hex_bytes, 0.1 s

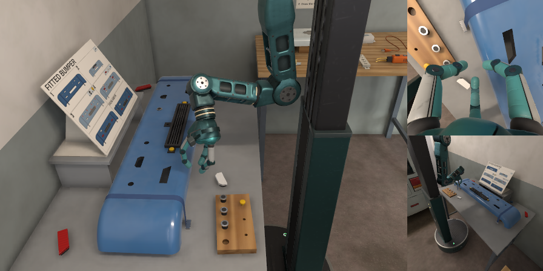R -58 692 861, -25 96 -12, -56 -4 83, 35, tips 0 -25 152, 22 13 152, -22 13 153. Base. Camera 845, -3 56 83, 100 6 0

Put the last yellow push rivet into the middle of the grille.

75E6D6851845774754C30800800800800800800800800800800800800
